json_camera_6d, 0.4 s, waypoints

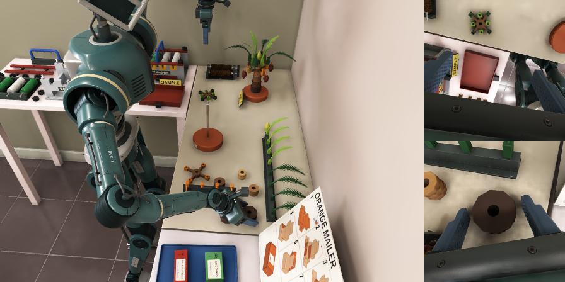R 127 248 1143, 66 37 65, 35 62 -70, 73. L -21 -456 1441, 0 75 66, -7 66 -75, 110. Base. Camera 1823, 0 -75 -66
{"right": {"position": [0.127, 0.248, 1.143], "rotation": [0.668, -0.690, -0.279, 0.348, 0.621, -0.702], "gripper": 0.073}, "left": {"position": [-0.021, -0.456, 1.441], "rotation": [0.998, 0.045, -0.049, -0.066, 0.660, -0.748], "gripper": 0.110}, "base": [0.000, 0.000, 0.000]}

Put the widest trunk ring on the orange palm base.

{"right": {"position": [0.128, 0.249, 1.144], "rotation": [0.667, -0.693, -0.273, 0.348, 0.614, -0.709], "gripper": 0.049}, "left": {"position": [-0.021, -0.456, 1.441], "rotation": [0.998, 0.045, -0.049, -0.066, 0.660, -0.748], "gripper": 0.110}, "base": [0.000, 0.000, 0.000]}
